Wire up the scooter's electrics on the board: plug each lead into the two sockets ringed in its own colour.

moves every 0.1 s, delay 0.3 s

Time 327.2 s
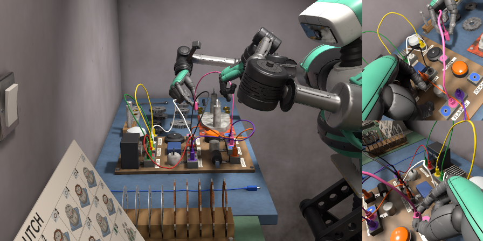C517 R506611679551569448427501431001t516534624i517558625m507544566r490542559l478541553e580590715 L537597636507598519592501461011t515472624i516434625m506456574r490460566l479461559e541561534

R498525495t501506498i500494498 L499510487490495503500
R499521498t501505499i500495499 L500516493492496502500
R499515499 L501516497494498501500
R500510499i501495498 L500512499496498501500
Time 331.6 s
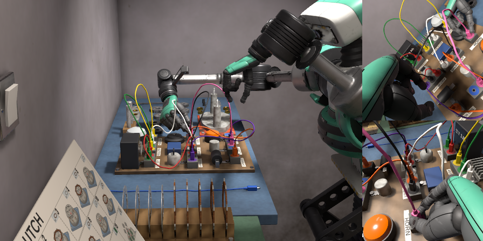C517 R501633670561575473455505411000t522535624i517555624m507545563r490543556l478541551e563596702 L537594623498600492597500474011t515472624i516434625m506456574r490460566l479461560e555536536

hold
hold
hold
R502507501t497527488i504477489
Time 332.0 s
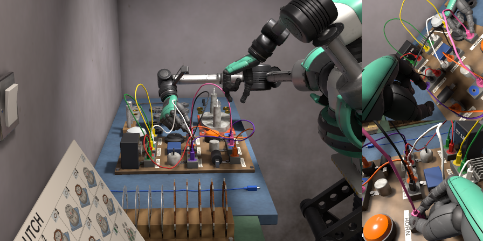C517 R501633670561575473455505411000t522535624i517555624m507545563r490543556l478541551e563596702 L537594623498600492597500474011t515472624i516434625m506456574r490460566l479461560e566525538

R501504500500500500500t495517494i502487495m500499503r500499502l501499503
R501502500t494501499i500502500m500500506r500498506l501498507
R500500501t493494500i498510501m500499510r500498509l500499505 L499499500500501500500
R495494503501500500500t493493500i498510501l500499503 L499496500499502500500
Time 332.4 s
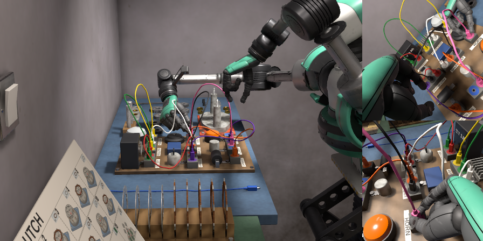C517 R501633670561575473455505411000t522535624i517555624m507545563r490543556l478541551e563596702 L537594623498600492597500474011t515472624i516434625m506456574r490460566l479461560e566524538

R489485506t495495500r500500504l500500502 L499492499498503501500e496504497
R489475515501502502500t499494500i500506500m499500502 L498485499497506501500e491508494
R492468524501505503500t500496500l501500502 L494480497495509502500e488510491
R494458528502508504500i500502500 L486477493493513503500
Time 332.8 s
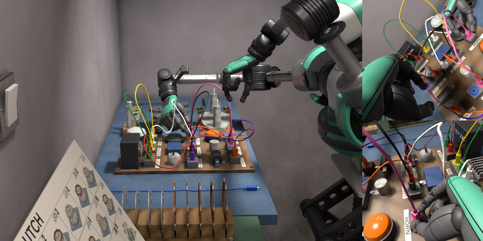C517 R501632671561575473454505411008t516530624i515564625m507544573r490540564l478540557e563596702 L536594624498600491596500473011t515472624i516434625m506456574r490460566l479461560e566524538

R496451523502510505500 L478479489491515504500
R499447508503511506500 L467486484490517504500
R502446492504512506500e521484519 L459493480491517505500
R505450475504512506500e522487519 L453502477492517506500
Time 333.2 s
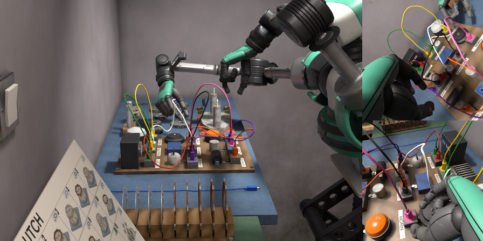C517 R497620679556577470449504414016t514525624i515569625m506544574r490540566l479539559e561590701 L533586622494599486592500462011t515472624i516434625m506456574r490460566l479461560e562527534

R508456464503511506500e522489517 L451508475492516506500
R511464455503510505500 L451514474493515506500
R511471451503510504500 L451516474494514506500e491518480
R511476448503509504500 L452519475494513506500e492517482
